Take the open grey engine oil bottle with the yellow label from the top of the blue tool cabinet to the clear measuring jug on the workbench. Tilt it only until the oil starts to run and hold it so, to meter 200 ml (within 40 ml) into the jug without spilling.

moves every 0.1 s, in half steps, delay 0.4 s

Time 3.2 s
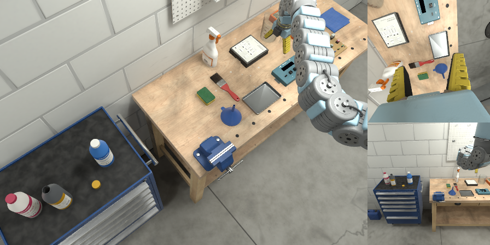C563 R606781493500600500562500422092e603698439

hold
B502500499
B508500496
B516500493
B525500490
B533500486
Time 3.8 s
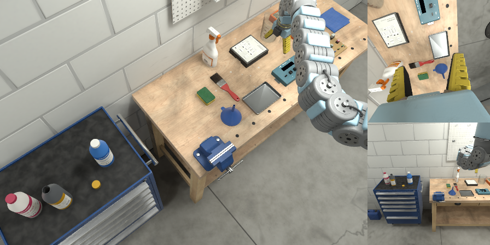C563 R606781493500600500562500422092e603698439

B540500483
B546501480
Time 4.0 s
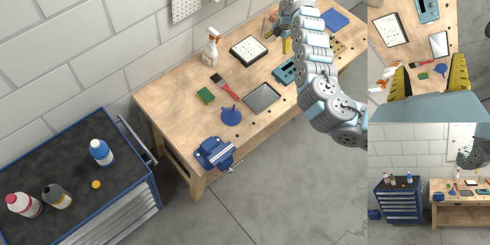C563 R605781492500600500561500421092e602698438

B552502477
B557503475
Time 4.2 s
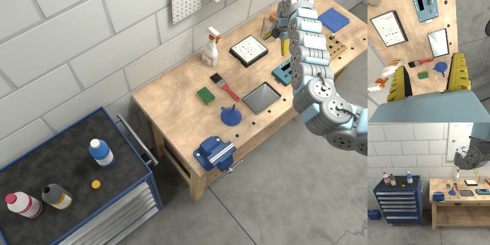C563 R603781490500600500560500420092e600698436

B561504473
B565505472
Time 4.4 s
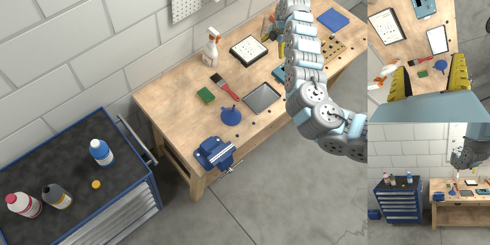C563 R598781484500600500557500418092e593698430

B567507471
B568509470
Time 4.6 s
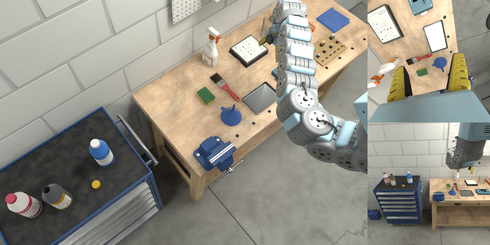C563 R594781479500600500554500416092e586698425

B568511469
B567512470
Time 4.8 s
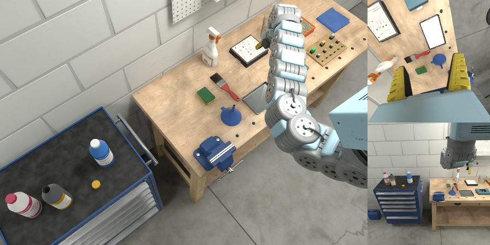C563 R589781472500600500550500414092e579698419

B565513471
B562514471
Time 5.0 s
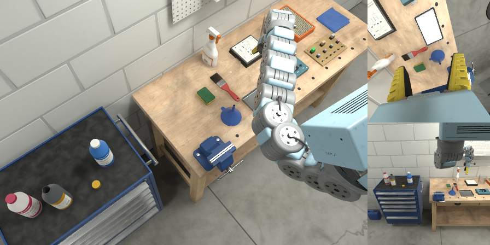C563 R584781464500600500546500411092e571698411

B559515472
B554515474
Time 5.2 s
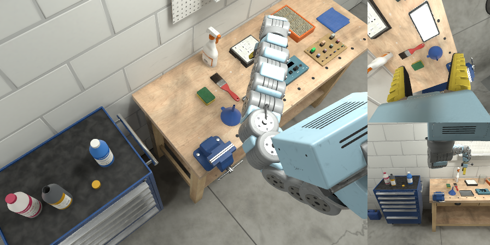C563 R580781458500600500543500410092e568698408

B549515477
B544514479
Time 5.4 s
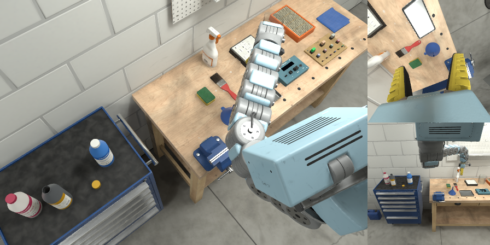C563 R574781449500600500538500408092e557698397

B538512482
B531511484
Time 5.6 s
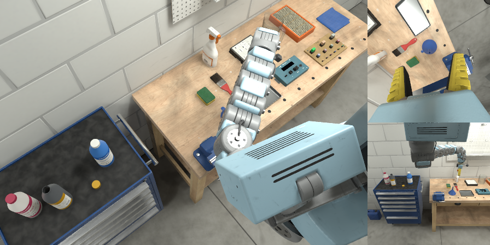C563 R571781443500600500535500406092e554698394

B524510487
B517507491
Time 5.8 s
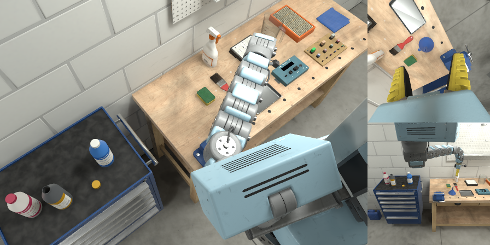C563 R568781437500600500532500405092e548698388

B509503495
hold
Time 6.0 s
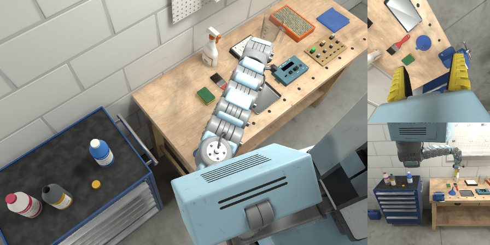C563 R565781431500600500529500404092e542698381

hold
hold
